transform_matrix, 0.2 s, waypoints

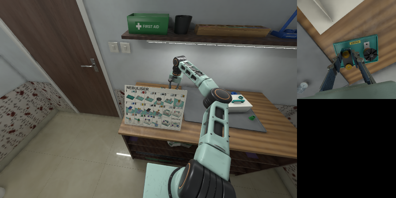R 681 22 99, 1 0 -100, 33 94 0, 39. Base. Camera 0 146 688, 69 9 -72, 13 -99 0
matrix: -0.944 0.330 0.008 0.681 0.330 0.944 -0.001 0.022 -0.007 0.002 -1.000 0.099; gripper: 0.039
base: 0.000 0.000 0.000

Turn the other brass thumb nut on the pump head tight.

matrix: -0.995 -0.103 0.007 0.681 -0.103 0.995 0.003 0.022 -0.007 0.002 -1.000 0.099; gripper: 0.038
